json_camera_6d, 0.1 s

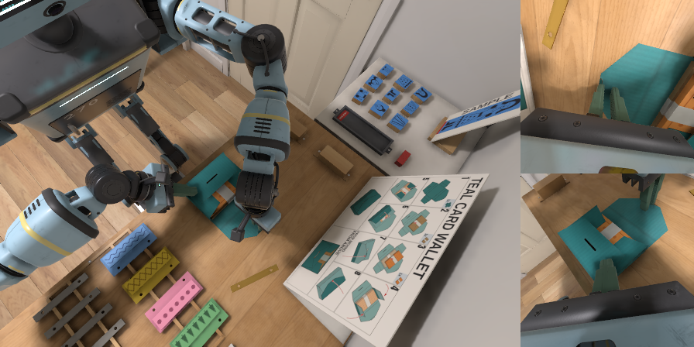R -184 48 715, 64 13 75, 28 88 -39, 0. L -5 135 725, 2 50 87, -74 -58 35, 13. Base. Camera 1510, 8 -41 -91
{"right": {"position": [-0.184, 0.048, 0.715], "rotation": [0.713, -0.459, -0.530, 0.278, 0.879, -0.387], "gripper": 0.000}, "left": {"position": [-0.005, 0.135, 0.725], "rotation": [-0.677, 0.645, -0.353, -0.735, -0.579, 0.352], "gripper": 0.013}, "base": [0.000, 0.000, 0.000]}

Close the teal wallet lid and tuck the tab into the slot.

{"right": {"position": [-0.186, 0.052, 0.724], "rotation": [0.730, -0.453, -0.512, 0.279, 0.881, -0.381], "gripper": 0.000}, "left": {"position": [-0.005, 0.136, 0.729], "rotation": [-0.677, 0.646, -0.352, -0.735, -0.613, 0.290], "gripper": 0.012}, "base": [0.000, 0.000, 0.000]}
